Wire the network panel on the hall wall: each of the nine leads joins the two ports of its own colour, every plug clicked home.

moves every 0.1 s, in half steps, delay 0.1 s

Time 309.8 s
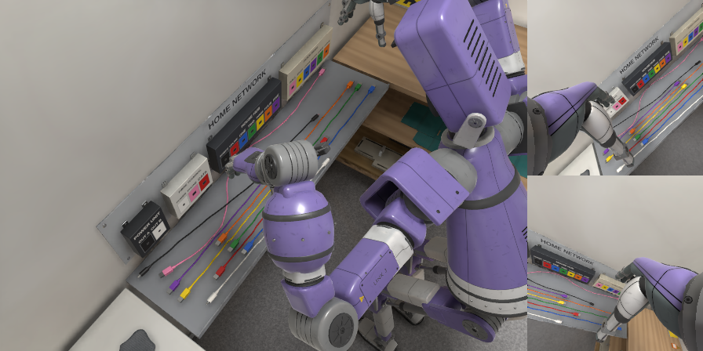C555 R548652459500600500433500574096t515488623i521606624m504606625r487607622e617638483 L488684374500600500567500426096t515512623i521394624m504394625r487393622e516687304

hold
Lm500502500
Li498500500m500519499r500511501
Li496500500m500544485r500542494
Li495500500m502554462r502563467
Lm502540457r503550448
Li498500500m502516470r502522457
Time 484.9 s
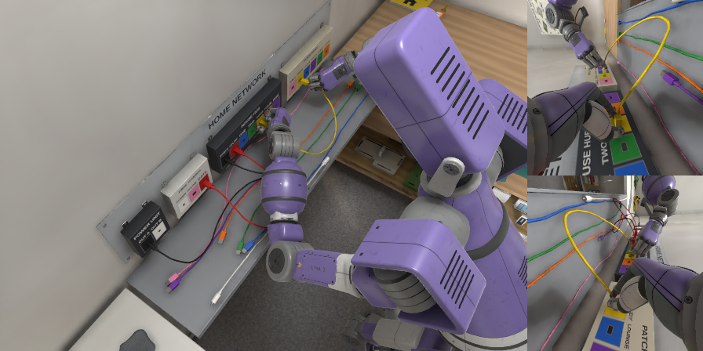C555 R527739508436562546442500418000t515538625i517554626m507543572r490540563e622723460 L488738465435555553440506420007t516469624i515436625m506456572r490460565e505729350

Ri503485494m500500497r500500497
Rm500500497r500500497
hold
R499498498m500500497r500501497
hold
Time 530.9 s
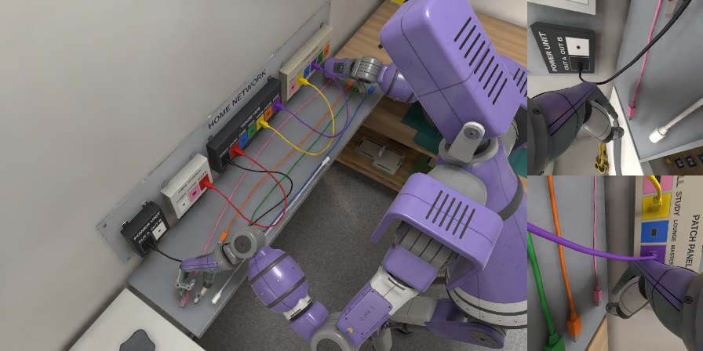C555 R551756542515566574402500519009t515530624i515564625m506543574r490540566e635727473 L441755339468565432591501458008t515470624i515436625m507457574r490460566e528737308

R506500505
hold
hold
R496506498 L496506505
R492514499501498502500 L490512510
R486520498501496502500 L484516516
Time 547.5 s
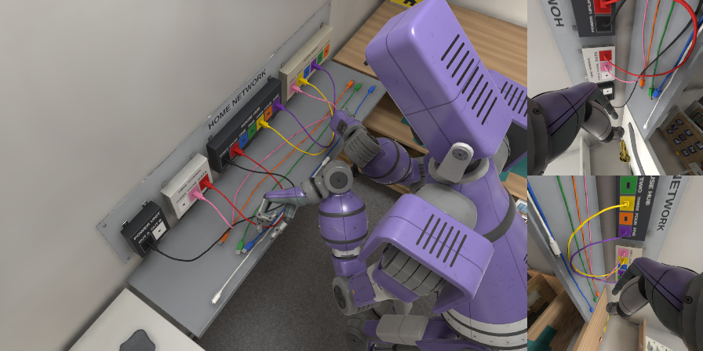C555 R552732458552553567421500561008t515530625i515563625m507543575r490540566e602750422 L489732370456553427586500448008t515469624i515436626m506456574r490459566e543751338

B499536500
B499535500
B500533501
B500530501
B500526500
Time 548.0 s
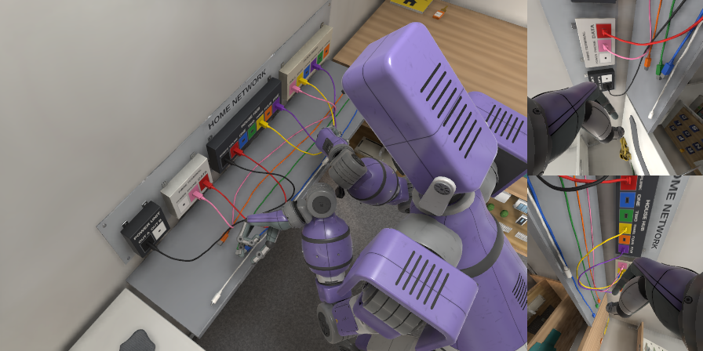C555 R542731442552552567421500561008t515530625i515563625m507543575r490540566e591750407 L478732354457553427586500449008t515469624i515436626m506456574r490459566e533751322

B500521500
B500515500
B500508500
hold
hold
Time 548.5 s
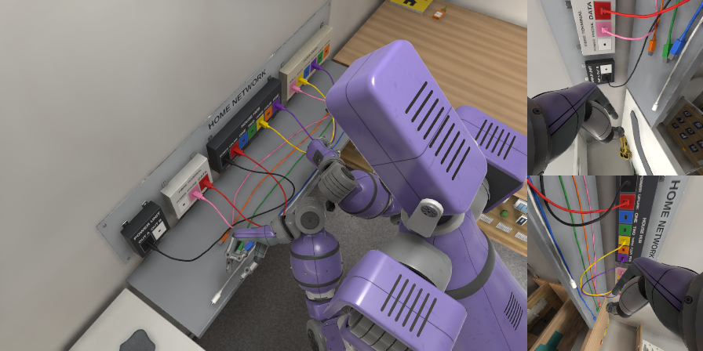C555 R535732434552552567421500561008t515530625i515563625m507543575r490540566e585750399 L472732346457553427586500449008t515469624i515436626m506456574r490459566e527751314

hold
hold
hold
Lt500497501i501505500
Re500502490 Li501506500e510502503
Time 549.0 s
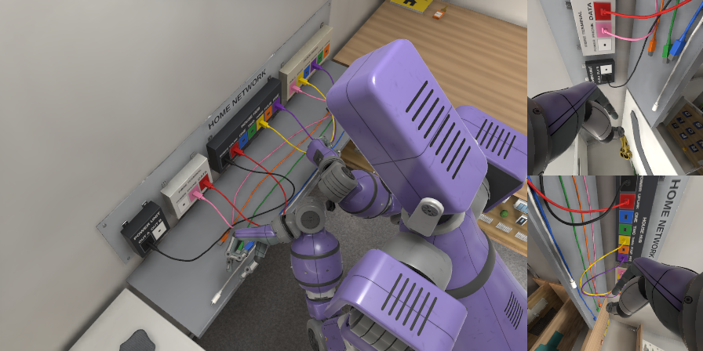C555 R536732434552553567421500561008t515530625i515563625m507543575r490540566e586750399 L473732346457553427586500449008t515469624i515436626m506456574r490459566e527751314

Lt500496500i501507500
Lt500498499i500503499
Lt500493498i501506498m500500499
Lt500497500i500501500m499500500
Lt500499500i500502500
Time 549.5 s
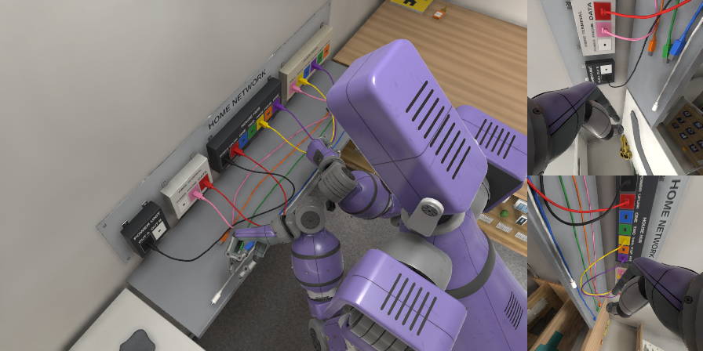C555 R536732434552552567421500561008t515530625i515563625m507543575r490540566e585751397 L473732346457553427586500449000t516464624i516445625m506456574r490459566e528751315

Lt500495498i501507498m500500498r500500498
Re500502490 Lt499500500i499499500m500500501r500500501e510500503
Lr500500501
R501506502e505504482 L499506498i499496501e518502502
R500526507497500502500 L490526497503500498500t500500501
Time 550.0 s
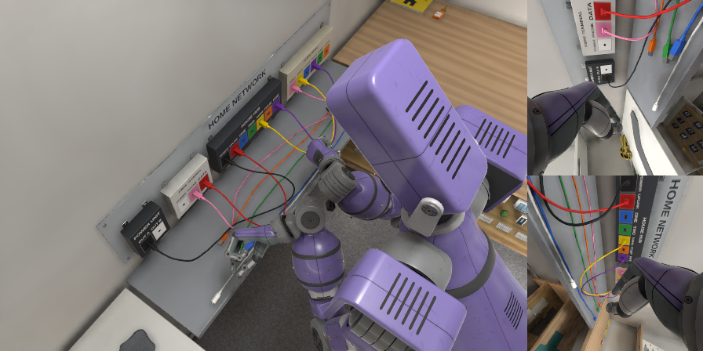C555 R536732434552553567421500561008t515530625i515563625m507543575r490540566e585751396 L473732346457553427586500449000t515462624i516446625m506457574r490460566e529751315

R500548514492500506500 L484548494507500495500
R499564520488500511500 L475566493511500495500
R499576523486498512500e553502506 L473576492513500494500e503504452
R501576522490498507500e550498512 L474574491513500494500e497502453
R501564519495500503500e539498507 L478564493508500494500
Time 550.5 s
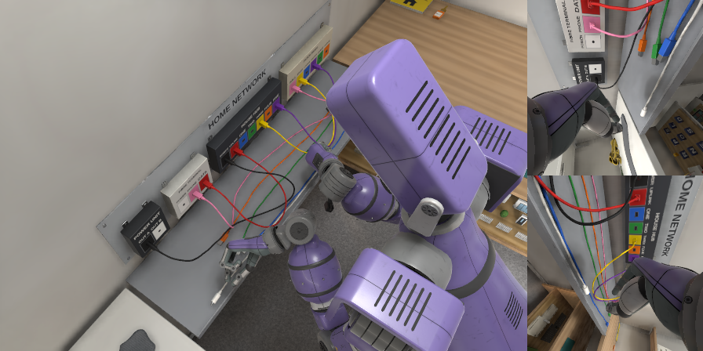C555 R535745438549561563421500561008t515530625i515563625m507543575r490540566e594752394 L468745345459560431586500449000t515462625i516444625m506456575r490459566e533753308

R499548513 L483550497
R500532510 L488532496
R501518504 L494516499
hold
hold
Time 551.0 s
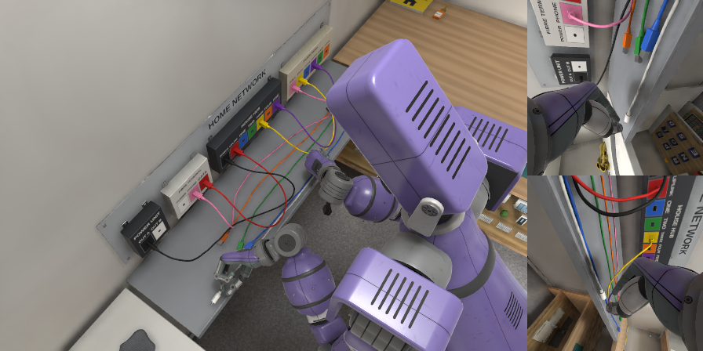C555 R536757441548563562421500561008t515530625i515563625m507543575r490540566e601752394 L464757344461563433586499449000t515462625i516444625m506456575r490459566e533753302

hold
hold
R496506508502500499500 L500504507498500501500t500502500i500499500
R491512516503498498500 L497510517495500503500
R489520522507498495500 L494514523492500506500
R488524525510498493500 L494518526489502508500i500499500
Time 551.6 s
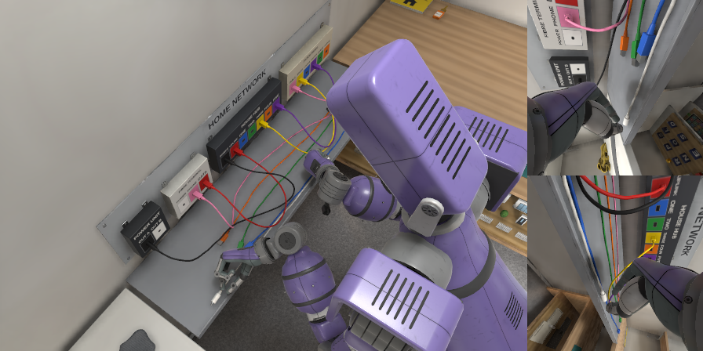C555 R534758443548561563420500560008t515530625i515563625m507543575r490540566e601752395 L464758346460561432586500449000t515464625i516444625m506456575r490459566e533753303

R493526525511498492500 L496522525489502508500
R499526523510498493500 L498524521490502507500
R495520518 L498522514493500505500
R489514515502498499500 L499520506
R488508511 L500516500
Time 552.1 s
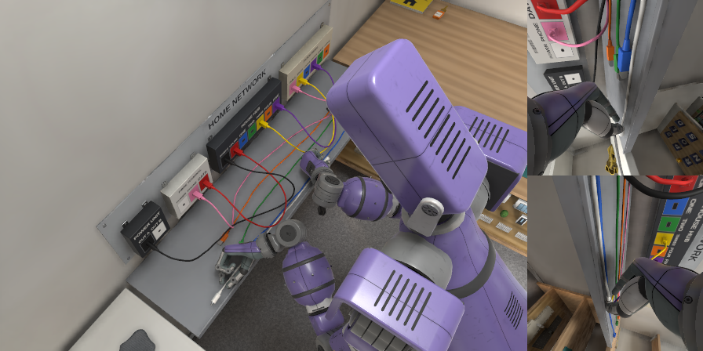C555 R533764449550554568420500560008t515530625i515563625m507543575r490540566e601751398 L463763351456552427586500448000t515464625i516443625m506456575r490459566e532753306

R493508505 L500512500
R498506501t502501499 L500506500
L500502500
hold
hold
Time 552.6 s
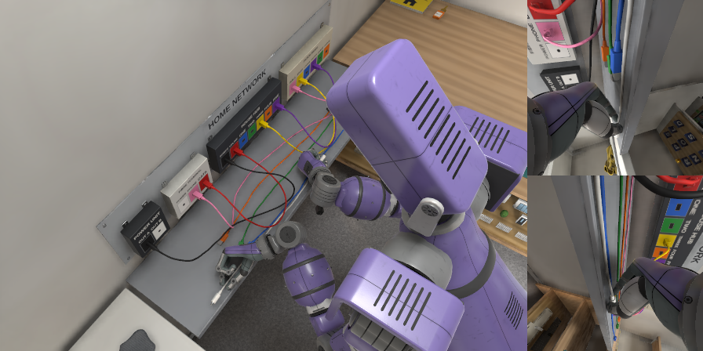C555 R531765450550554568419500559007t515531624i515563625m507543575r490540566e600751398 L463765351456552427586500448000t515464625i516443625m506456575r490459566e533753306

Ri500499500 L495502503t500503500i499496500
Rt501505499i501494498m500500498r500500499 L492500506t500506500i498491500
Rt501509498i501490497m500500497r500500497 L493500505i498490501
Rt501511497i502489496m500500497
Ri501491497m500500497r500500497 Li500499500
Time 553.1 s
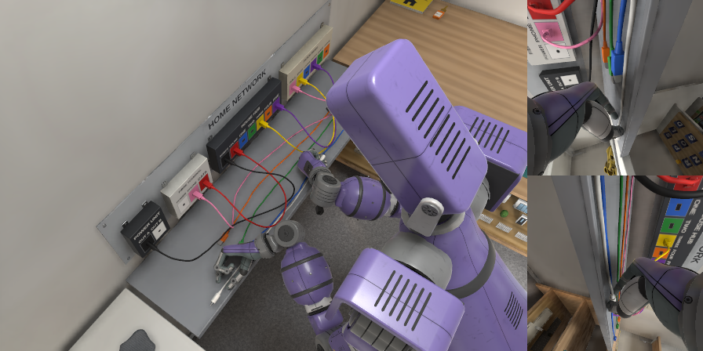C555 R531765450550553568419500559002t515534623i516560624m507544572r490541564e600751398 L462765352456553427586500448008t515469625i515435626m506456575r490459566e532753307

Rm500500497r500500497 Li500501500
Rt502505499i501494499m500500497 L497500495
Rm500500497r500500497 L492500489
Rm500500497 L489500481
Rt501504500i501496499m500500497r500501497 L488500479
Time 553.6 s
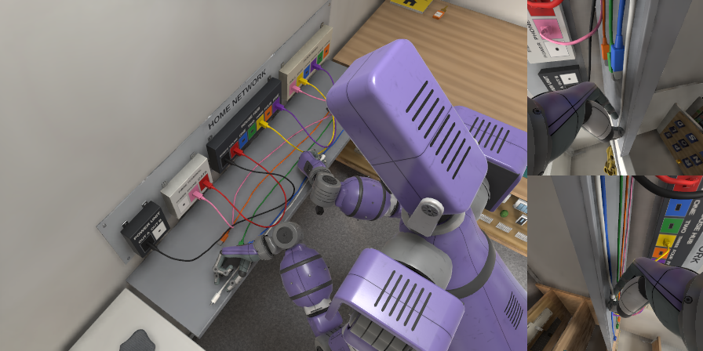C555 R531765450550553568419500559002t515535623i516559625m507544568r490541560e600751398 L461765350456553427586500448009t515470625i515436626m506456575r490459566e532753306

Rt501502500i500497499 L487500478e484498474
Rt501502500i500498500r500501500 L485500479e477498470
Rt501501500m499500501r500500502 L487500482t500501500e477498474
Ri500499500m499500503r500500503 L491500487e482498481
Rm500500504 Le489498488
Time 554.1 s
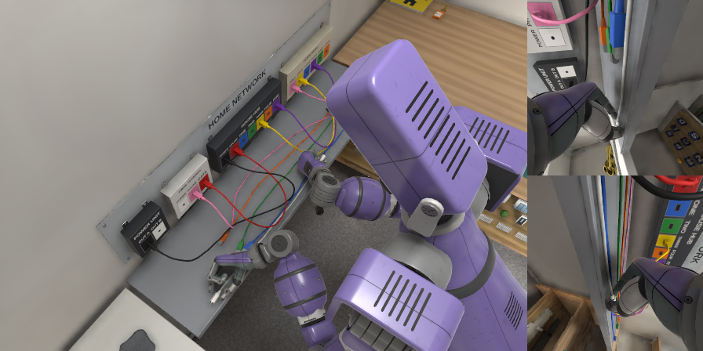C555 R531765450550553568419500559003t515533624i516559625m506544566r490541559e600751398 L457765345456553427586500448008t515469624i515436626m506456575r490459566e528752300

Rr500499502
Rm500500503r500499502 Lt501502500
Rt500501500r500499502
Rr500500502
Rm500500501
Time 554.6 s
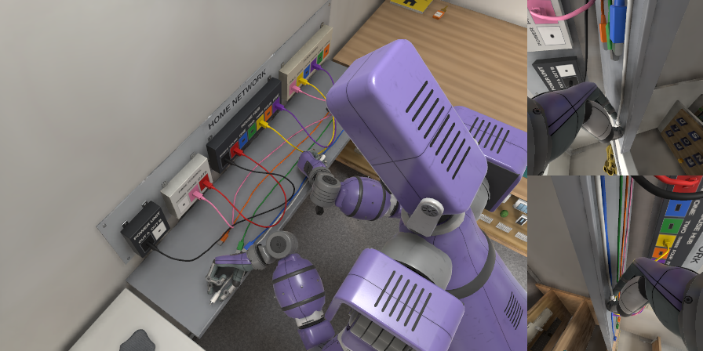C555 R531765450550554568419500559004t515533624i516559625m506543571r490540563e600751398 L457765344456553427586500448008t515470624i515436626m506456575r490459566e526752299

Rm500500501 L503502500
Rr500500501
Ri500500501m500500501
Lt501503501
hold
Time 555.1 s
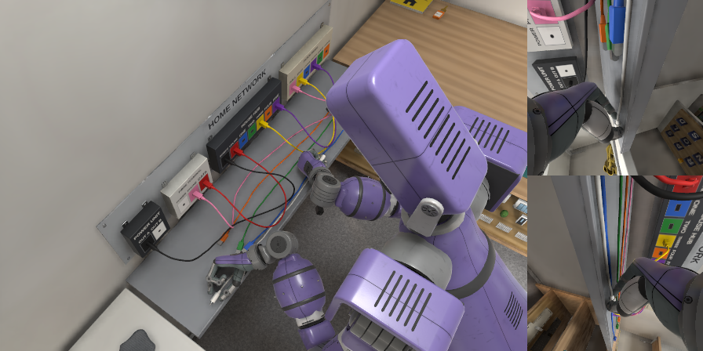C555 R531765450550554568419500559004t515533624i516559625m506543572r490541564e600751398 L457765344456552427586500448008t515469624i515436626m506456575r490459566e526752299

Rt500503500i500499500 Li500501499
Rt501507498i501495498 Lt501497501i501507500
Rt501512497i501490497m500500498r500500498 Li501506500
Rt502516495i503485495m500500497r500500497 Lt501495500i501506500
Rm500500497 Lt500493499i501508499
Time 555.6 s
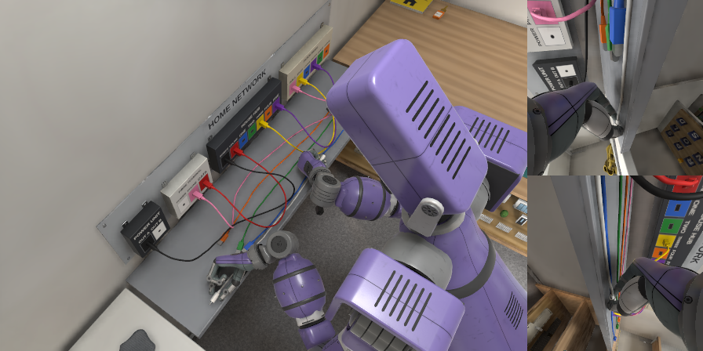C555 R531765450550554568419500559001t514535624i516559625m507544571r490541563e600751398 L457765345456552427586500448004t515467625i515439626m506456575r490459566e526752299

Rm500500497r500500497 Lt500493499i501508499
Rm500500497 Lt501496499i501506498m500500499
Rm500500497r500501497 Lt501492497i502511496m500500497r500500498
Rm500500497r500501497 Lt502486495i503516494r500500497
R503496498 L500498500t502485495i503517494m501500497r500500497
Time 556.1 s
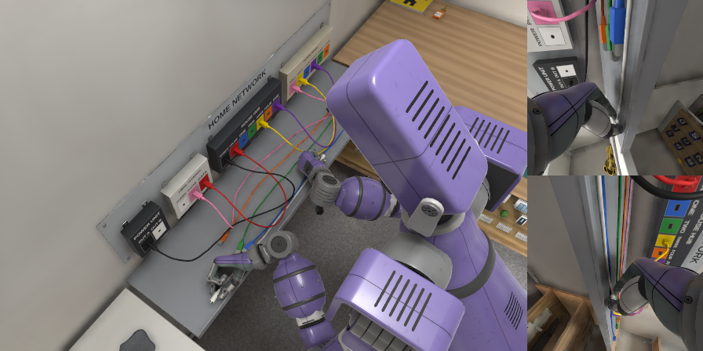C555 R531765450550553568419500559000t513536624i517558626m507544566r490541559e600751398 L457765345456552427586500448001t515464624i516441626m506456573r490459565e526752299

R505482494m500501497r500501498 L502494503500500500500m501500497r500500497
R509464491t503512496i501487495 L503486505m500500497r500500497
R512452489t502508498i500492497r500501499 L505478507t501490497i502512496m500500497r500500497
R516440489t502506499i500493498r500501500e501498509 L505474511t501493498i501508497m500500497r500500497
R521428485m500500501r500500501e496498505 L506470513m500500497r500499497
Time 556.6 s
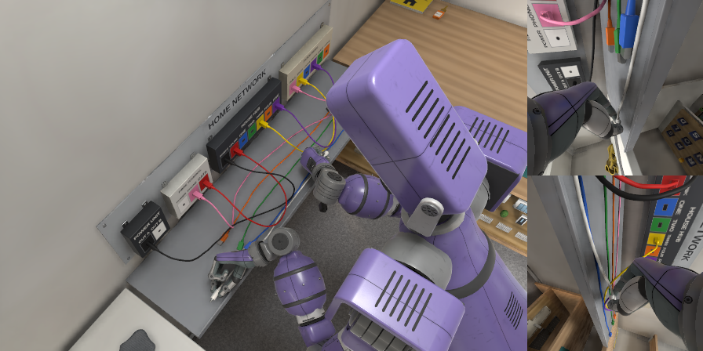C555 R534757448550554568419500559001t514535624i516558626m507545563r490543556e600751398 L458762346456553427586500448001t515464624i516442626m506456568r490459560e526752300

R521420478500500500500t501508498e483506480 L508466514m500500497
R519416467t501510497i502491497e469508470 L509462513r500499499
R503432452500496500500t501511496i502489496 L509462513
R480468436500490500500t501512496i502488496m500500499r500500499 L508462514
R460500425502482499500t501513495i502486495 L509462516
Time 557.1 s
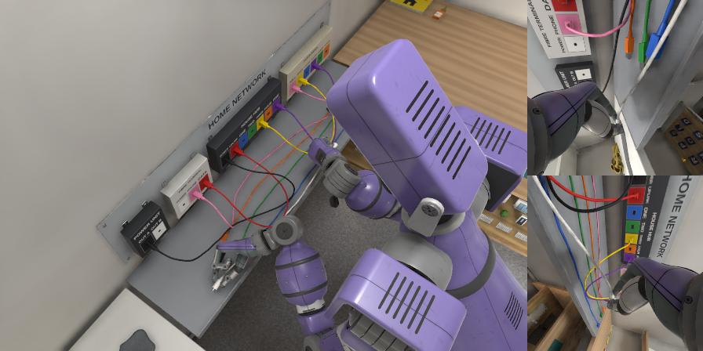C555 R536738439547554569418499557001t515535624i516558626m507545564r490543557e595752394 L460753349456553427586501448001t515465625i516442626m507456565r490458558e525751305

R453520426502474499500t501512496i501488496 L510464515
R452524428500468500500t501507498i501492498e510502493 L509464513500502500500
R457520432500466500500t501509498i501491497e511500505 L506466513500506497500
R460512440500468500500t501507498i501492497e508500504 L504470512503512493500
R463508443500468500500i501493498m500500501r500500501e505500497 L502472510504518492500
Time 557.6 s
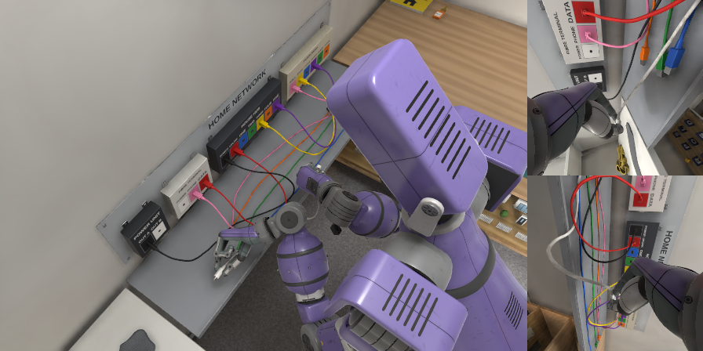C555 R524742421528553580406499534001t514535624i516558626m507545563r490543556e594753390 L462743353454554429584500445001t515465625i516442626m507456565r490458558e523751311

R470504450500472500500i501493498e502502496 L502476506504520492500
R475500457498476501500 L499480506504518492500
R482498471498484501500m500500501r500500501 L499486506503514493500
R490500485
R498500497500498500500 L500498500
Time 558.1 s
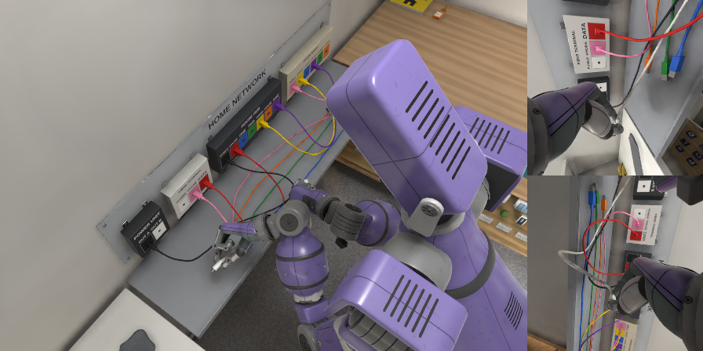C555 R517743410511554584401499514001t514535624i516558626m507545564r490543557e594753389 L462738355448559438574496433001t515465625i516442626m507456565r490458558e522750312

hold
R501500502
hold
hold
R500502503
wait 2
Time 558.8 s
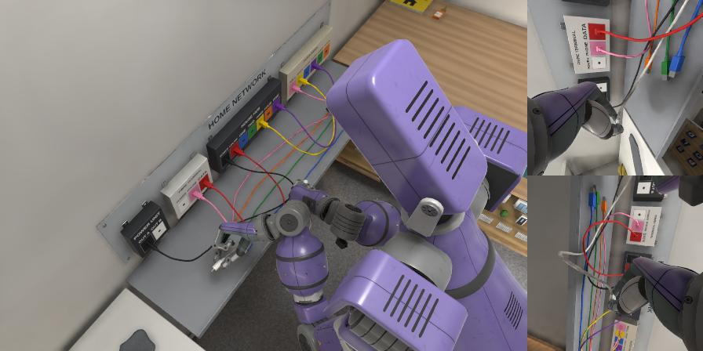C555 R517743410511554584401499513001t514535624i516558626m507545564r490543558e595753389 L462738355448559438574496433001t515465625i516442626m507456565r490458558e522750312

hold
R486498476500488500500 L495490503501514494500
R472496453500474500500 L491480509502528489500
R463494440500466500500 L485476510502534489500
R462494439500466500500 L481480511500536490500t500491497i501510497
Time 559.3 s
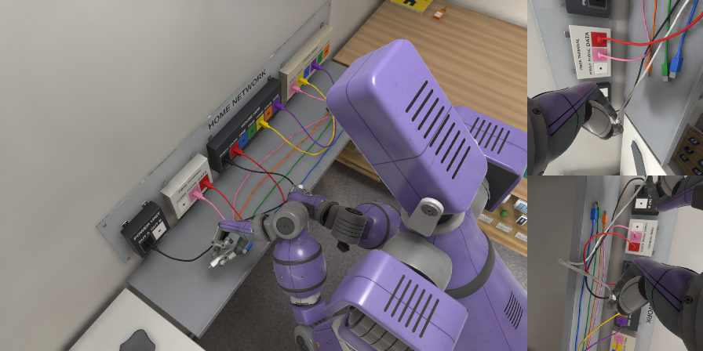C555 R512743404501553584400499502001t514535624i516558626m507545564r490543558e594753388 L461736357443562446565493424001t515465625i516442626m507456565r490458558e520750311

R462494439500468500500e482498503 L477484509500538493500t501489497i502511497m500499499r500499499e462490470
R463494443500468500500 L475488506500540493500t501488496i502513496m500499498e456488458
R463496448500468500500 L475494503499538496500t501487496i503514495
R463496450500470500500t501507498 L475498503500538497500t501485495i503516494r500500499
R459492455500470500500m500500501 L477500502501540502500e476490441
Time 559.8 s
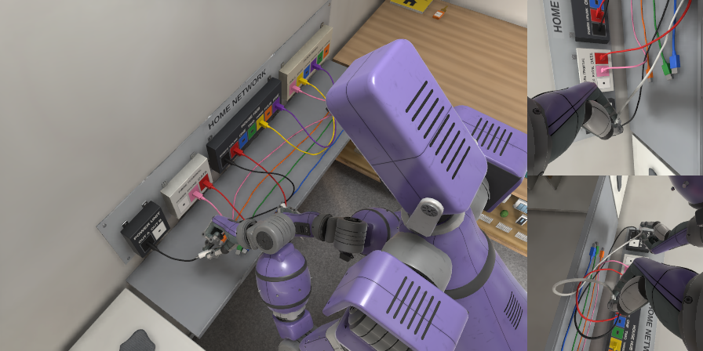C555 R501741389477553581404500473001t514535624i516558626m507545564r490543558e590753388 L454733359432565467535489407001t515464624i517442626m507455563r490457557e511748304

R456492465500472500500 L477502502502540503500e472484432
R453492474500474500500 L477502502502538503500e478482434
R451490483498474501500 L477502502502538503500m500500499e485482440
R450490491498474501500t501508498 L480504502503540505500t502486496i502514495e489482439
R451490500500474500500t501509498i501490497m500500499 L480504502506540505500t502488496i501513495
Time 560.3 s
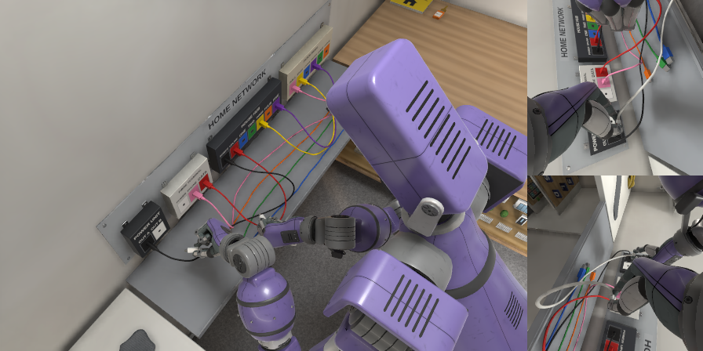C555 R488739381457553573413499450001t514535624i516558626m507545565r490543558e582751391 L448733361423563494501491400001t515464624i517442626m507455563r490457556e506744289

R452488504500476500500t501508498i501492497r500500499 L480504502506538505500t502489497i501512496
R452490509500476500500 L480504502506538505500t502490497i501510497
R454492511500476500500t502510497i502491497 L481508504506538505500t501492497i501509497
R452490512500476500500t501508498i501493498 L481508504507538507500m500500501r500500501
R446488513498476501500t502510497i502491497 L476506504509538506500t501492498i501508497e482470464
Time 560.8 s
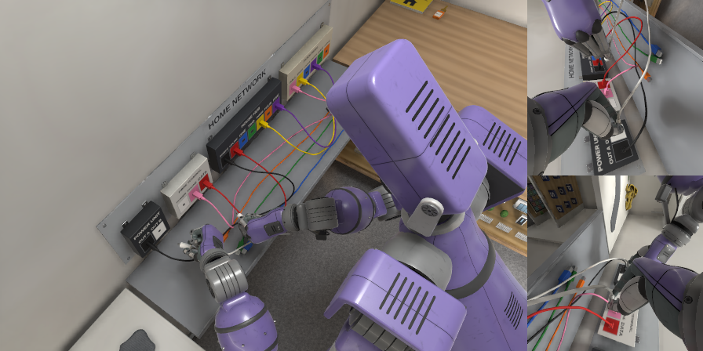C555 R475736382443553562426500432001t514535625i516558625m507545564r490543557e574747401 L443734363423558525467496406002t515465624i516442626m507455562r490457556e502737274

R437490518498476501500t502507498i501493498 L473508507509536506500m500500502
R422496521500478500500t502508498i501492498 L468510513508530504500i501508498r500500501
R411502523500480500500t502509497i501491497 L468514517507522503500
R419508520500486500500t501511496i501489496m500500499 L471512518504512502500
R429512518500492500500t502512496i502488496 L475510517
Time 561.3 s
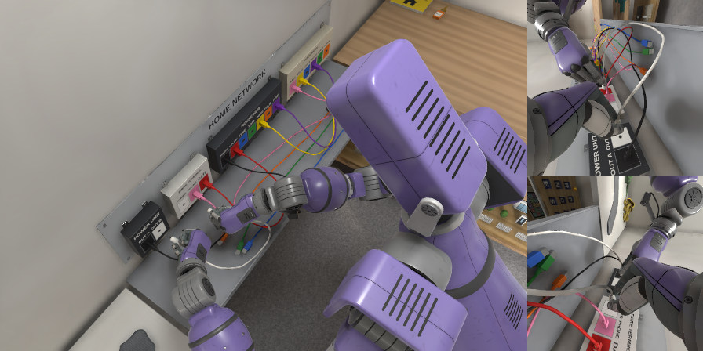C555 R455735386432553550441500420001t514535624i516558626m507545564r490543557e563739411 L435737367430553548444500417002t515465625i516441626m507455564r490457557e496731269

R446514511t502514495i502487495r500501499 L482508513500502500500
R463514506t502515495i502486495 L490508510
R482510503m500501499 L496504505
Rt502511497i502490497
R500500500t502507498i501494498
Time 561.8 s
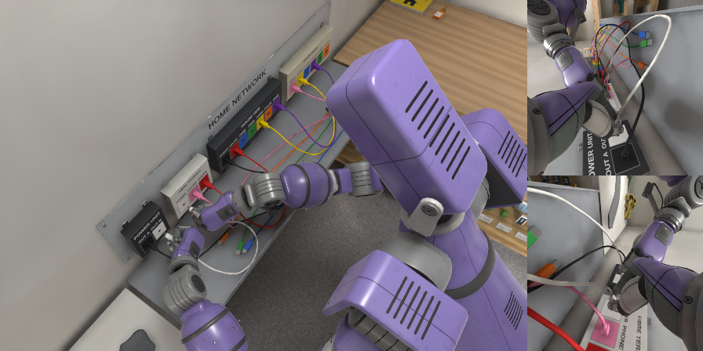C555 R445738389431553549442500418001t514536624i516558625m507545563r490543556e556735411 L432738369430553549442500418002t515465625i516441626m507455564r490457557e494731273

Rm500499501r500499501
hold
Rt501507498i501493498m500499502r500499502
R498500501 L496500501499500498500
R492500503499504498500 L492498503
